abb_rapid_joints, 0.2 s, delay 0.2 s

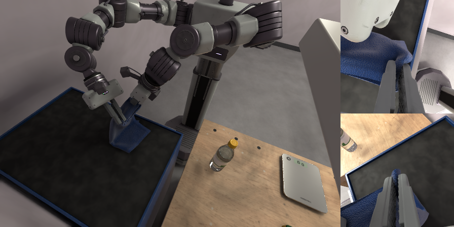R joints 102 32 -105 59 -47 41 -116, 701 -143 184, 22 68 -70, 95 -31 0, 7. L joints 113 -5 -119 63 -35 39 -87, 599 -167 183, 2 -50 -86, -100 -4 0, 7. Torso joints 804. Camera 935 97 613, -62 -21 -76, -41 91 9
T_ROB_R: MoveAbsJ [102.0,32.3,-104.8,59.3,-47.0,41.0,-116.2], vmax, fine, tool0;
T_ROB_R: g_MoveTo 7.0;
T_ROB_L: MoveAbsJ [113.2,-5.3,-119.3,62.8,-34.5,39.1,-86.9], vmax, fine, tool0;
T_ROB_L: g_MoveTo 7.2;
Set_torso [804.2];

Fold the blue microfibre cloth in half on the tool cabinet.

T_ROB_R: MoveAbsJ [109.2,25.2,-102.9,56.6,-50.9,42.2,-109.7], vmax, fine, tool0;
T_ROB_R: g_MoveTo 4.1;
T_ROB_L: MoveAbsJ [122.1,1.4,-119.5,65.4,-37.7,48.1,-88.7], vmax, fine, tool0;
T_ROB_L: g_MoveTo 4.1;
